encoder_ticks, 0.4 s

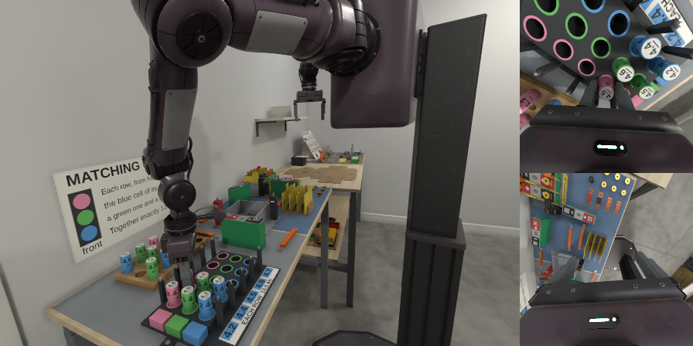R joints 161 61 -146 123 -84 29 -168, 381 -319 404, 0 0 -100, -82 -57 0, 110. L joints 82 78 -125 99 -48 -8 -25, 344 432 56, 0 0 -100, -73 68 0, 35. Torso joints 855. Base. Camera -94 710 407, 59 -78 -22, -80 -59 -5
3877,2746,385,3446,1089,2376,141,110,2977,2934,629,3175,1507,1957,1769,35,855,0,0,2048

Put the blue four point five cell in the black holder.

3876,2745,385,3445,1089,2376,140,110,3039,2973,681,3230,1391,1956,1788,35,855,0,0,2048
